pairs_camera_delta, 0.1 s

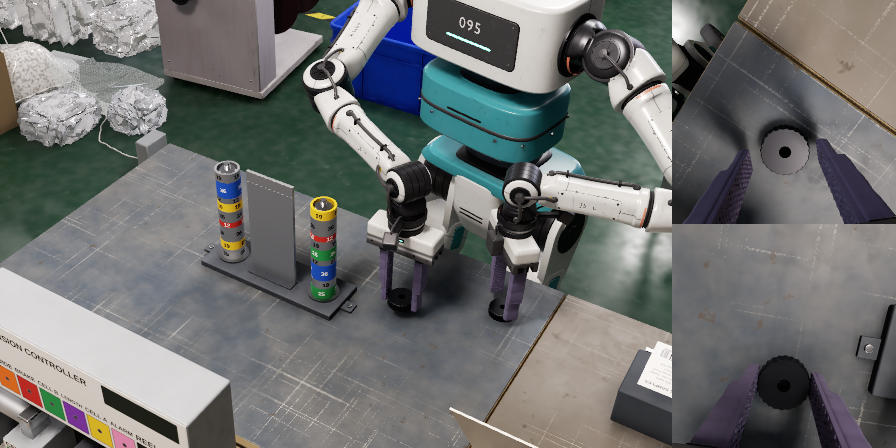R 120 134 1697, -1 79 61, -86 -32 40, 51. L 308 139 1701, -1 79 61, 20 60 -77, 66. Base. Camera 1187, 1 -79 -62

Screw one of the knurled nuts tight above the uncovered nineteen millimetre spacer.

R: position x=-16 y=-42 z=-15 grip=-5 | L: position x=+0 y=+0 z=+0 | base forward=+0 left=+0 turn_left=+0.0
